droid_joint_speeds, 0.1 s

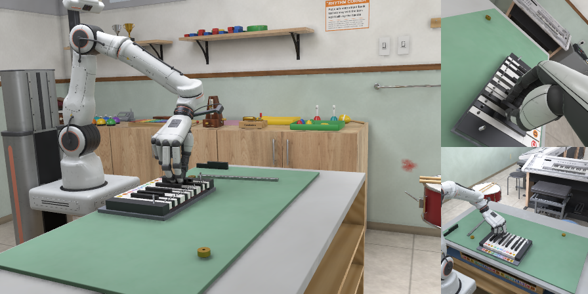R joints -11 5 118 -64 83 94, 511 -54 73, -1 -2 -100, 4 -100 2, 10, tips 21 51 176, 34 83 178, 9 82 178, -14 61 79, -31 60 72. Torso joints 385. Base. Camera 1200 -1173 387, -43 89 -17, 90 43 -4

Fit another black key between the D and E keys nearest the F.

[0.00, 0.00, 0.00, 0.00, 0.00, 0.00, 0.89, 0.000, -0.016, -0.001, 0.001, 0.021, 0.002, -0.001, 0.013, -0.004, 0.000, 0.000, 0.000, 0.000, 0.000, 0.000, 0.000, 0.000, 0.000, 0.00]
